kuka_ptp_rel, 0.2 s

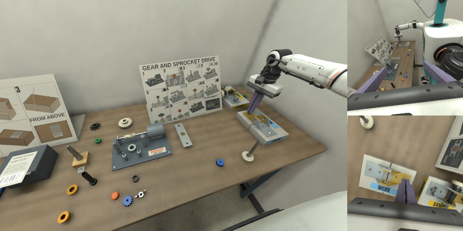R joints 90 62 -96 56 -87 85 -106, 509 -555 925, 0 0 -100, 98 18 0, 3. L joints 97 120 -61 123 -16 87 -54, 223 280 1244, 22 -86 -45, -97 -24 -2, 128. Torso joints 385. Base. Head -17 43. Camera 149 -25 1359, 69 -22 -69, -30 -95 0

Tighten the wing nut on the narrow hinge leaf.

R: PTP_REL {A1 0.63, A2 -0.48, A3 -1.24, A4 -0.66, A5 0.78, A6 -0.23, A7 24.14}
R: GRIP(0.2)
L: PTP_REL {A1 1.22, A2 -0.42, A3 -0.70, A4 -0.03, A5 -0.44, A6 0.17, A7 0.71}
